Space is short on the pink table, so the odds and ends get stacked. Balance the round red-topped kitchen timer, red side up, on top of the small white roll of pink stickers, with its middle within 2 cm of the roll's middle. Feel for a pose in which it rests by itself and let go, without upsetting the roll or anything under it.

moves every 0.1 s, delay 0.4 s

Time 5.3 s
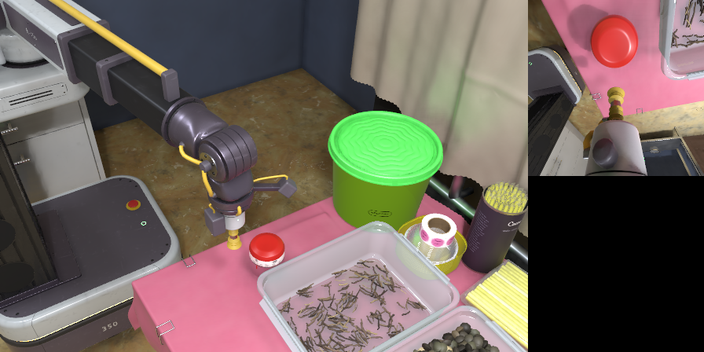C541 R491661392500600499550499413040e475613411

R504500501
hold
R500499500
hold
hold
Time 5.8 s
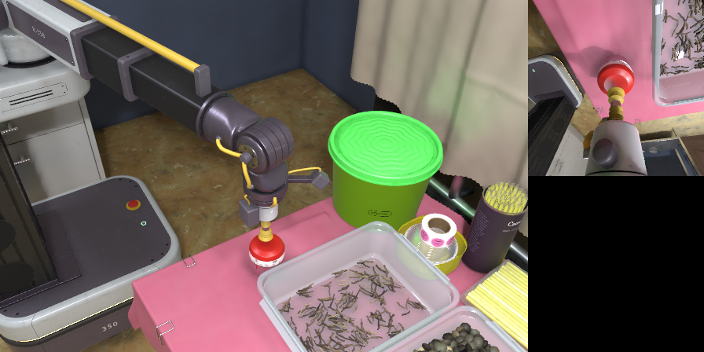C541 R501662396500600499550499413040e483613413

hold
R500501500500500500460
R500503500
R500505500
R500505500
R500505500
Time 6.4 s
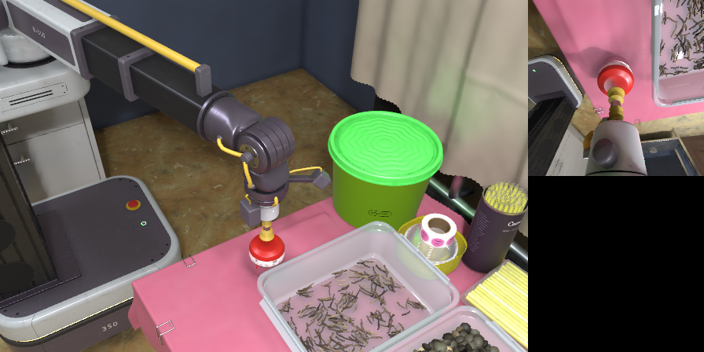C541 R501661396500600499550499413040e483613413

R500505500
R500505500
R500505500
R500505500
R500504500
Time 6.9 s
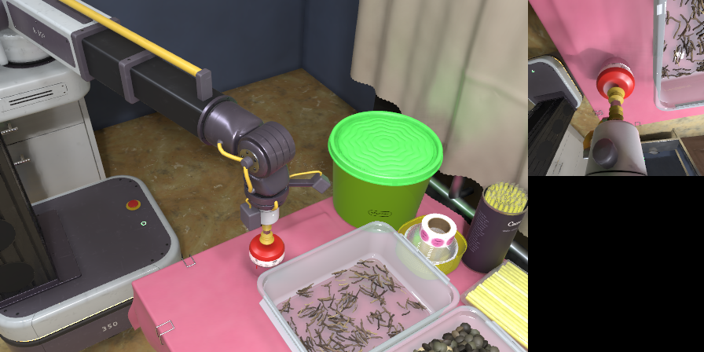C541 R501664396500600499550499413000e483615413

R500498500
hold
hold
hold
hold
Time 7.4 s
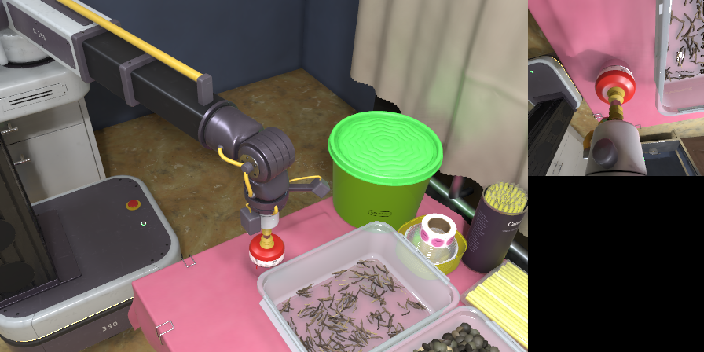C541 R501666396500600499550499413000e483617413

hold
R500493500
R500485500
R500475501
R501467500
R506458500
R512454499
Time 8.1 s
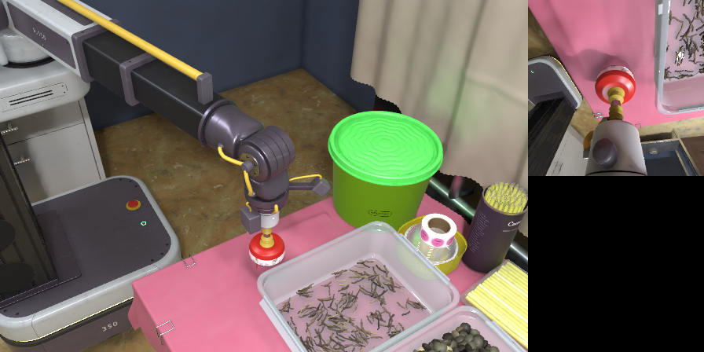C541 R501664396500600499550499413000e483614413

R524458499
R535466499
R544476499
R549484499
R551491498
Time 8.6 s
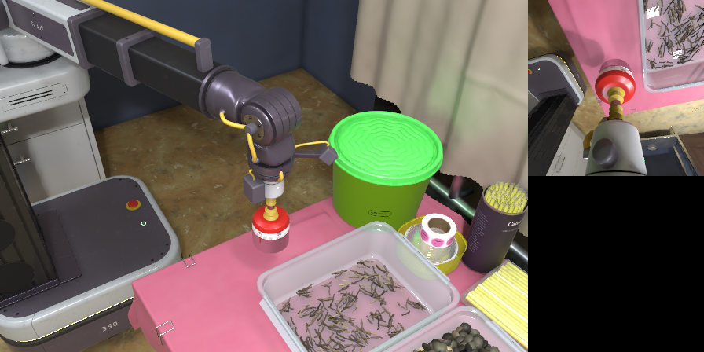C541 R505644395500600499550499413000e488596412

R551495499
R551497499
R551499499
R551500498501500500500
R551500499
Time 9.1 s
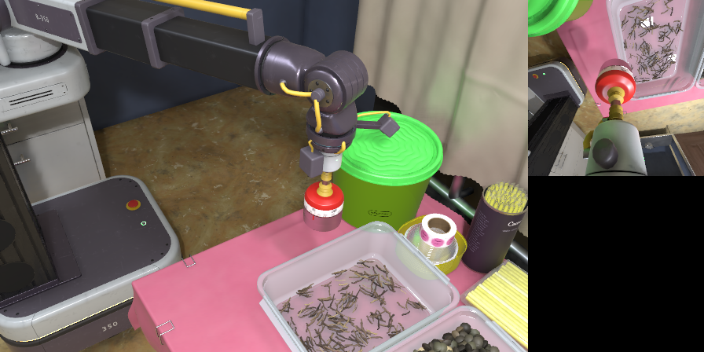C541 R529634395500600499550499413000e512589410

R551501502500500500500
R550503506
R543506511
R535509515
R523511514
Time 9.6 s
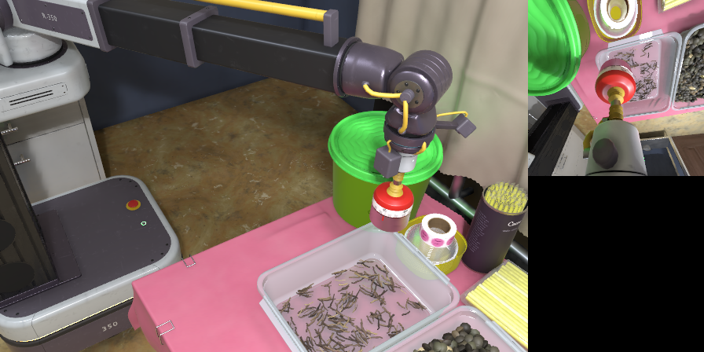C541 R556634394500600500550500413000e538589408

R513511510
R505508505
R502504501
hold
hold
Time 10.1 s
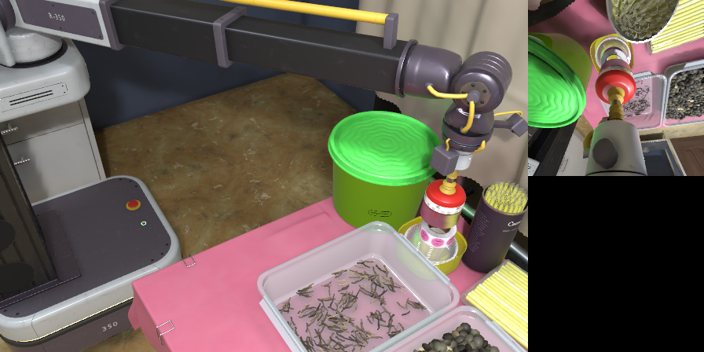C541 R575640400500600500550500413000e554593413

hold
R499500500
R499502500
R500503500
R500504499
R500504499
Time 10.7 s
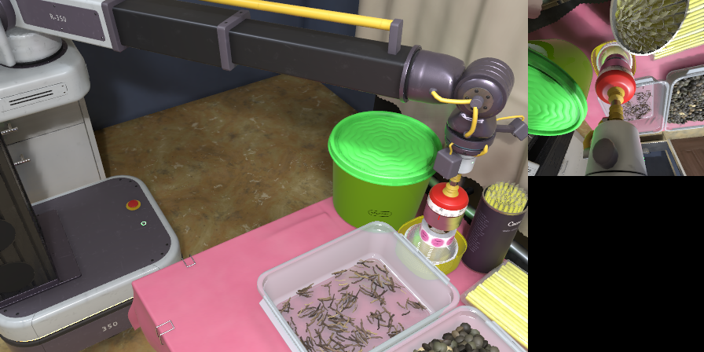C541 R575641400500600500550500413000e554594413

R499504500
R500504500
R500503500
R500502500
R500502500
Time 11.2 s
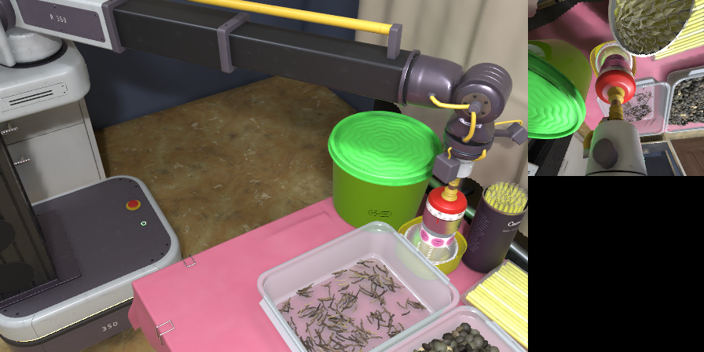C541 R575643400500600500550500413000e554596413

R500502500
R500502500
R499502501
R500499500
hold
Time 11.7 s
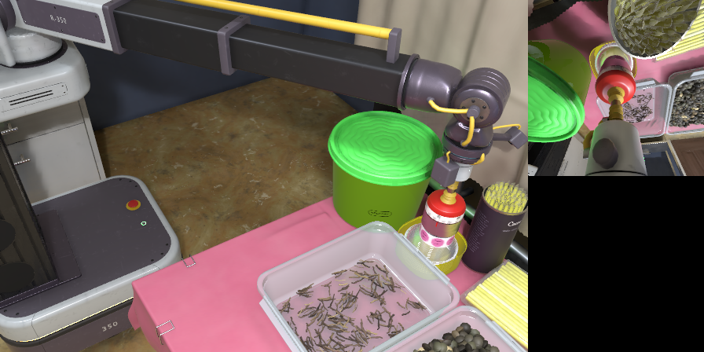C541 R575645400500600500550500413000e554598413

hold
hold
hold
hold
hold
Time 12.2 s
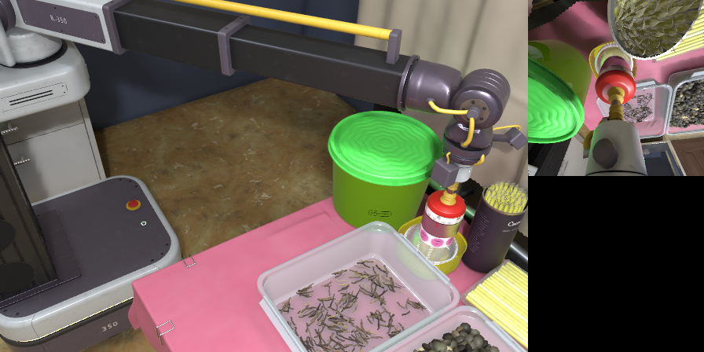C541 R575645400500600500550500413000e554598413

R500500500
R500501500
hold
hold
hold
R500501500500500500530
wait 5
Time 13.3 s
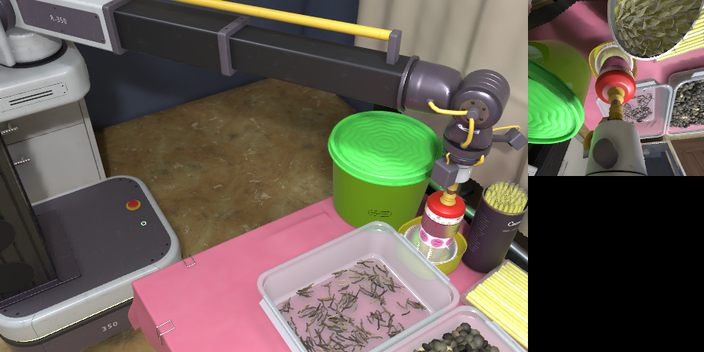C541 R575645400500600500550500413040e554598413

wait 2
R499499501
R499497501
R500491500499500497500
R500483500496500493500
R498475501493500489500
R497470502492500486500
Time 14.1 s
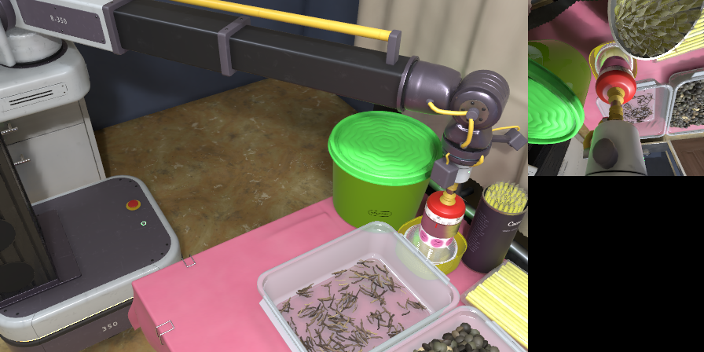C541 R575645400500600500550500413040e554598413

R496466502491500484500
R494466503491500484500
R492467505490500484500
R489469507491500484500
R486471508491500484500
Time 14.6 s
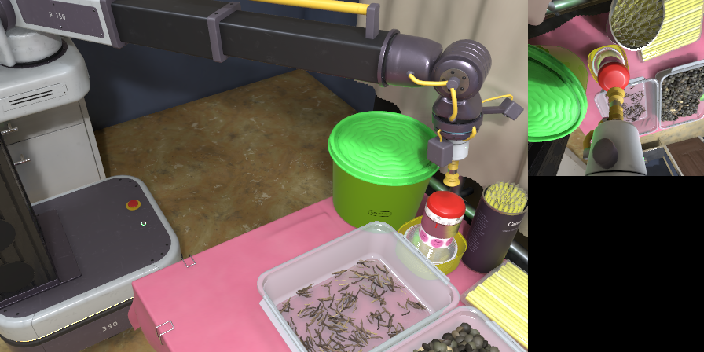C541 R574630401523596487547477415040e543588419

R484475509491500484500
R485482509491500485500
R488488507492500486500
R492493505494500490500
hold
